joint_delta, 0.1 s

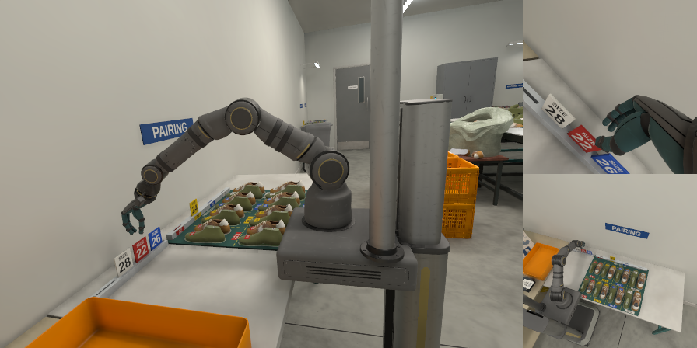R joints -15 46 -8 77 -4 22 15, 648 96 119, -1 0 -100, 100 -1 -1, 19, tips 13 24 105, 18 55 106, 4 55 105. Torso joints 586. Base. Camera 30 733 464, 27 -93 -24, -96 -26 -9

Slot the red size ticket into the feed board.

R497504498501500496503501t500500500i500500499m500500500
